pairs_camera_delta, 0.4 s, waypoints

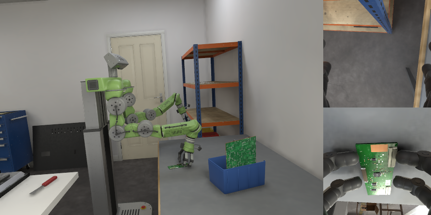R 140 366 1316, -26 97 5, 24 11 -97, 41, tips 19 -28 131, 18 29 131, -18 28 131, -18 -28 131. L 239 119 1972, 43 84 32, 7 33 -94, 126, tips 18 74 147, 18 -74 147, -18 -74 147, -18 74 147. Camera 555, -7 -99 -14

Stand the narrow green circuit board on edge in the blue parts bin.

R: position x=+0 y=+3 z=+1 rotation rx=+0.1 ry=-0.1 rz=+0.4 grip=-16 thumb thumb_x=+0 thumb_y=+4 thumb_z=-1 index index_x=+0 index_y=-7 index_z=-1 middle middle_x=+0 middle_y=-6 middle_z=-2 ring ring_x=+0 ring_y=+6 ring_z=-2
